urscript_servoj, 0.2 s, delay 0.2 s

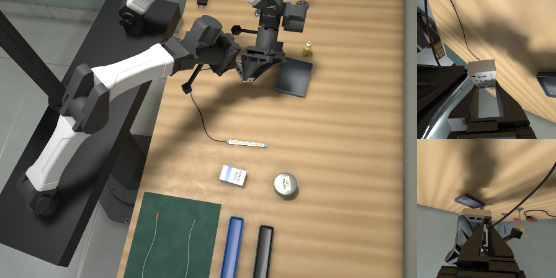R joints 59 55 57 18 99 7, 407 242 125, 51 57 -64, -74 67 0, 9. L joints -7 41 85 54 38 -37, 465 230 106, 10 -78 -62, 55 56 -62, 34. Camera 609 -343 1096, -18 33 -93, 94 33 -7
servoj([1.0324, 0.9612, 0.9919, 0.3211, 1.7204, 0.1271]) # right
rq_move(225) # right
servoj([-0.1207, 0.7081, 1.4849, 0.9339, 0.6634, -0.6464]) # left
rq_move(139) # left

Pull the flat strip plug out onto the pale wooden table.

servoj([1.0325, 0.9022, 1.0234, 0.3362, 1.7192, 0.1271]) # right
rq_move(255) # right
servoj([-0.1321, 0.7081, 1.4848, 0.8568, 0.7220, -0.6922]) # left
rq_move(173) # left
